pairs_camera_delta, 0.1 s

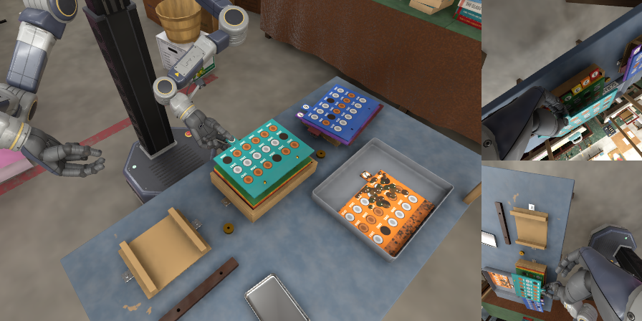R -319 -4 665, 96 -4 27, -18 64 75, 19, tips 15 30 124, 24 64 125, 6 64 125, -10 40 66, -22 40 59. L -29 -59 852, 77 37 -51, -18 -65 -74, 0, tips 14 -40 124, 23 -54 125, 5 -54 125, -10 -43 56, -22 -42 51. Base. Camera 727, -2 -62 -79

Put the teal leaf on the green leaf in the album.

R: position x=+0 y=+0 z=+0 grip=+1 thumb thumb_x=+0 thumb_y=+0 thumb_z=+0 index index_x=+0 index_y=+1 index_z=+0 middle middle_x=+0 middle_y=+0 middle_z=-1 ring ring_x=+0 ring_y=+0 ring_z=+0 little little_x=+0 little_y=+0 little_z=+0 | L: position x=-1 y=+1 z=+2 rotation rx=+0.6 ry=-1.0 rz=-0.5 thumb thumb_x=+6 thumb_y=-45 thumb_z=-30 index index_x=-4 index_y=+23 index_z=-13 middle middle_x=-1 middle_y=+21 middle_z=-13 ring ring_x=+0 ring_y=+0 ring_z=+0 little little_x=+0 little_y=+0 little_z=+0 | base forward=+0 left=+0 turn_left=+0.0
